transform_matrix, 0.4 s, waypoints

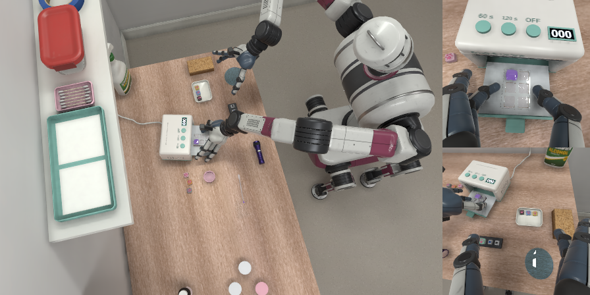R 626 -228 152, 66 11 -74, 17 -99 0, 126, tips 0 -75 145, 23 101 130, 0 74 146, -23 102 129. L 770 -36 29, 59 -16 -79, -26 -96 0, 56, tips 0 38 145, 23 -81 144, 0 -36 147, -23 -81 144. Camera 793 472 1360, -6 -32 -94, -97 23 -2
right matrix: 0.734 0.169 0.658 0.626 0.126 -0.986 0.112 -0.228 0.668 0.001 -0.744 0.152; gripper: 0.126; thumb: 0.000 -0.075 0.145; index: 0.023 0.101 0.130; middle: 0.000 0.074 0.146; ring: -0.023 0.102 0.129
left matrix: 0.764 -0.265 0.589 0.770 -0.209 -0.964 -0.163 -0.036 0.611 0.002 -0.792 0.029; gripper: 0.056; thumb: 0.000 0.038 0.145; index: 0.023 -0.081 0.144; middle: 0.000 -0.036 0.147; ring: -0.023 -0.081 0.144

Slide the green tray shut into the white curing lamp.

right thumb: 0.000 -0.076 0.145; index: 0.023 0.103 0.129; middle: 0.000 0.074 0.147; ring: -0.023 0.102 0.130
left matrix: 0.764 -0.265 0.589 0.765 -0.209 -0.964 -0.163 -0.035 0.611 0.002 -0.792 0.033; gripper: 0.062; thumb: 0.000 0.041 0.145; index: 0.023 -0.101 0.130; middle: 0.000 -0.039 0.147; ring: -0.023 -0.102 0.130
